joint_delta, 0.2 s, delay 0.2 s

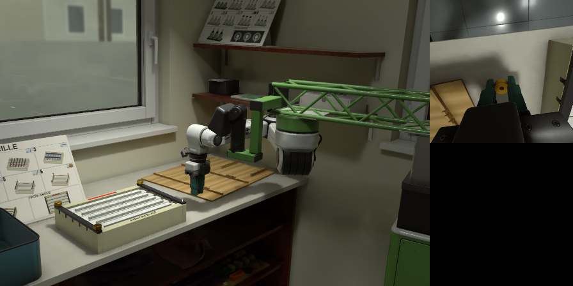R joints 59 93 -88 138 94 -89 -94, 716 7 79, 0 0 -100, 12 99 0, 23. Torso joints 261. Base. Camera -187 1331 678, 51 -82 -25, -84 -54 3

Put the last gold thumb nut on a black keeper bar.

R393528550493555487447477 T506 B500500500
